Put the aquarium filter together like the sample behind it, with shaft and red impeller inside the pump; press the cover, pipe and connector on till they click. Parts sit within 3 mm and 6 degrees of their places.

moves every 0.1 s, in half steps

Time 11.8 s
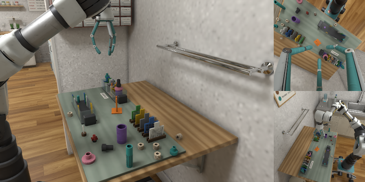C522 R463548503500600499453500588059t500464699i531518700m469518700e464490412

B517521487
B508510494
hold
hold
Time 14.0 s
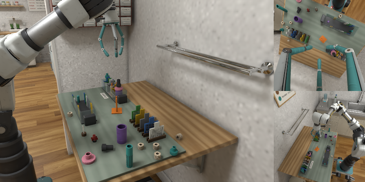C522 R472552504510599495470508595059t500464699i531518700m469518700e465490416

R537522483494536473500e504508501
R540524480494538471500e506510503
R543522480497542468500e507512501
R544522478500544465500e506508500
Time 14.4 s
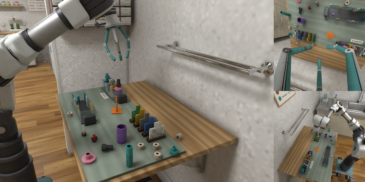C522 R480555500523597489493513599059t500464699i531518700m469518700e465491417

R547520481504546460500e507512501
R550516486508544456500e506510503
R552510493515544451500e507512504
R551506500521542447500e506510505
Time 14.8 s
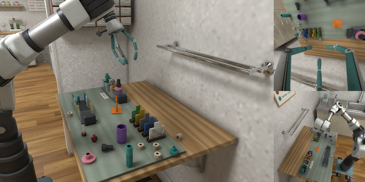C522 R490558497541590484521508597059t500464699i531518700m469518700e466493417

R548502503527542443500e506510503
R544498508533540443500e506512505
R537494512540536441500
R531490517547532443500
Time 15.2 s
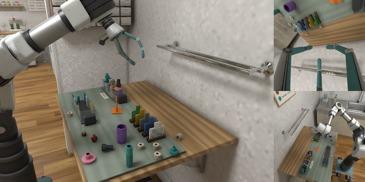C522 R499558498564575485541482589059t500464699i531518700m469518700e467494418

R522488520554528444500
R513486525560524446500e507514504
R503486530565518449500e507514504
R489482536571512454500e507514504
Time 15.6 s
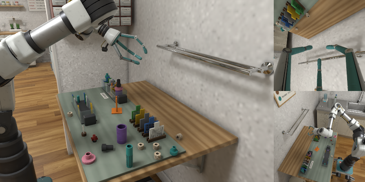C522 R504555502583555495542443571059t500464699i531518700m469518700e468496419

R462464584570482464500e504508504
R418432655557438473500e497496506
R387412689531404474500e491482495
R392418661502394474500e491476462
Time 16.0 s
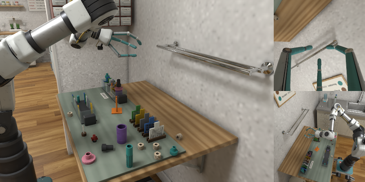C522 R495545524588537531516417553059t500464699i531518700m469518700e467495421

R413438605479398470500e491472427
R429456557467404465500e490472401
R434466534466410463500e491478394
R444470532479418473500e502504399
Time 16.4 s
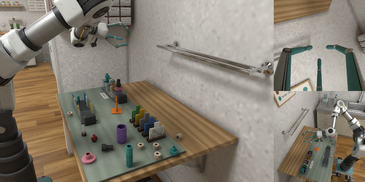C522 R481536541565530569470426560059t500464699i531518700m469518700e465490409

R462472536495426485500e517534410
R478472534505432494500e527558417
R460456526513432495500e525560422
R427438515515428489500e518552430
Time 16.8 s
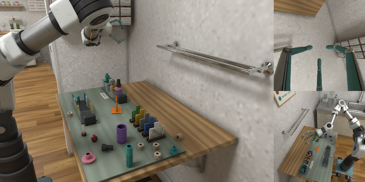C522 R473531548536527590444429543059t500464699i531518700m469518700e468495396

R397428498513426482500e511544434
R387440479507426477500e507540436
R392462458503428473500e504540439
R404488442494432471500e504540442
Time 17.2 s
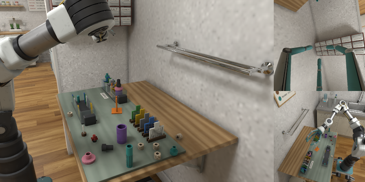C522 R456522547504520598427434516059t500464699i531518700m469518700e468501387

R420516427487438467500
R436540415478444464500e500540446
R454554407474448463500e500540443
R477572401468456463500e496536448
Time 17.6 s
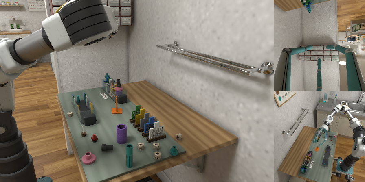C522 R441526533473531591413451491059t500464699i531518700m469518700e468505378

R495584395464462462500e495534449
R512592389460468464500e492530455
R530594384456474465500e492530455
R545596382453480465500e492530458
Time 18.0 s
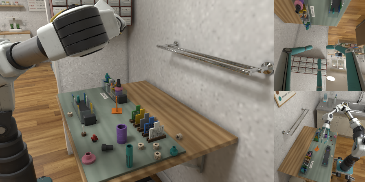C522 R441540517466551579408465483059t500464699i531518700m469518700e467510370

R559594378452486467500e491528459
R566588376450490468500e488520462
R572580373450496471500e487518467
R575572373449500473500e489518468
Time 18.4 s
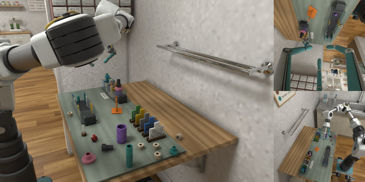C522 R452559493473577558404479483059t500464699i531518700m469518700e465514363

R575564376452504475500e489520468
R573554378454506477500e490522472
R569544382455508481500e490518475
R564536385457510482500e489512476
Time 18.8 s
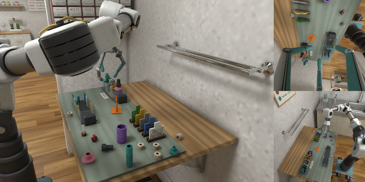C522 R466570471485592536401488490059t500464699i531518700m469518700e463518358

R558528391460510485500e489512476
R552522398464510486500e489512479
R545516409468510487500e491514481
R540510417471512490500e492514482
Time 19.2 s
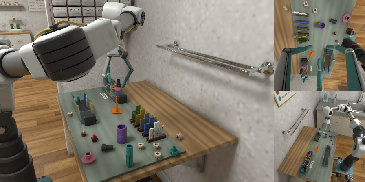C522 R476575453494598517400494497059t500464699i531518700m469518700e462519355

R532506426474510490500
R524504438477510493500
R519504450481508494500
R514500461486506495500
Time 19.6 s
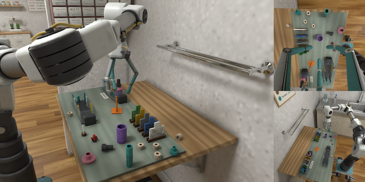C522 R481576441499600505400499504059t500464699i531518700m469518700e461520353

R509500473489504498500
R503498484
hold
hold
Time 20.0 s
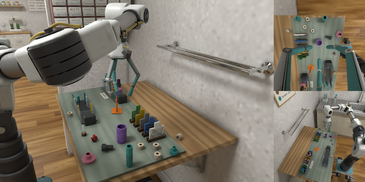C522 R483576437500600500400500505059t500464699i531518700m469518700e460520353

hold
R497494500
R497490500
R497484500
R497484500
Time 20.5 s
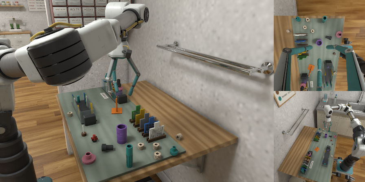C522 R483575436500600500400500505059t500464699i531518700m469518700e460520353

R497494500
R497514500
R499544499501502499500
R500570497
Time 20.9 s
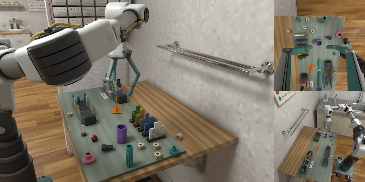C522 R483577436500600500400500506059t500464699i531518700m469518700e460521352

R503594497
R500608497
R501608499
R499600499499500499500
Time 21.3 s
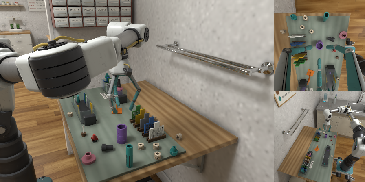C522 R484594436500600500400500506059t500464699i531518700m469518700e460527350

R497580500
R497560500
R497536500
R497518500
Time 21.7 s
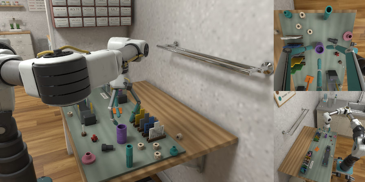C522 R484605435500600500400500506059t500464699i531518700m469518700e461531350

hold
hold
hold
R497502503
R496506504
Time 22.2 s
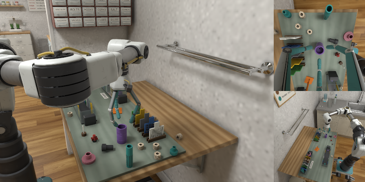C522 R484606435500600500400500506059t500464699i531518700m469518700e461531350

R495520506
R493530507
R495540506e501510499
R496540504t500502500i497499500m503499500e500506497
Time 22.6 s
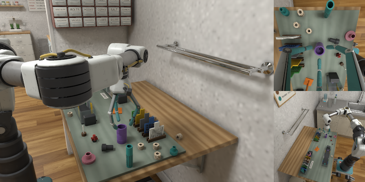C522 R483611436500600500400500506059t500464699i531518700m469518700e461532351

R497530503t500505500i495498500m504497500
R497516503m504497500
Rt500504500i496497500m504497500
R499502501t500504500i496497500m505498500
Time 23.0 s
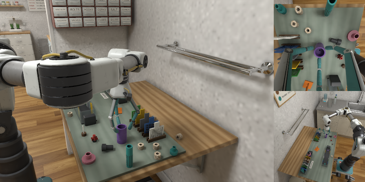C522 R483615437500600500400500506048t500469699i526516700m473515700e462533351

Rt500504500i496497500m505498500
R497498500t500504500i495497500m505498500
Rt500504500i499500500m501500500
Rt500500501
